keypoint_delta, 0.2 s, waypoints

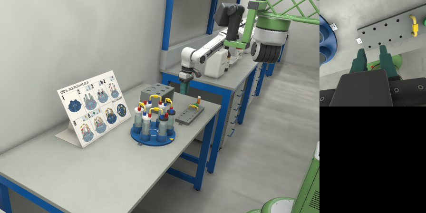R 205 597 1516, 0 100 0, 61 0 79, 27. Base. Camera 1583, 4 42 90, 100 -10 0

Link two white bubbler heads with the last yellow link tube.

R534529535501500497497500500 B500500500
